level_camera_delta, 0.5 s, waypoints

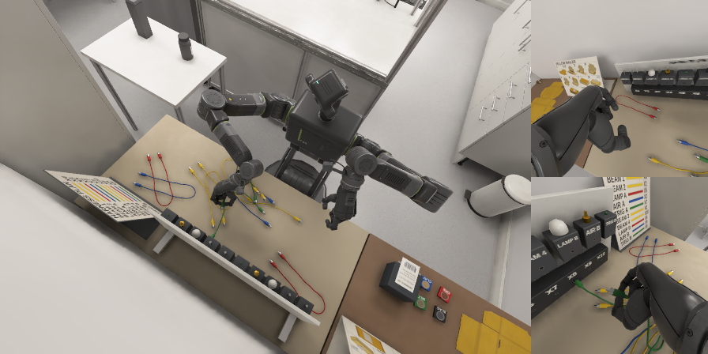R -86 987 344, -2 89 -46, -98 7 18, 1, tips 17 35 105, 19 57 107, 7 45 63, -10 42 56, -22 42 51. L 270 780 249, -28 96 -2, -7 0 100, 19, tips 17 -23 106, 17 -70 107, 6 -44 74, -10 -40 66, -21 -39 59. Base. Camera 1105, 8 89 44, 100 -9 0

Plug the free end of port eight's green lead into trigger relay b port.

R378481522505538494499t502518489i504483489m500500500r500500500l501500500 L500500500500500500500t500500500i500499500m500500500r500500500l500500500 B500500500
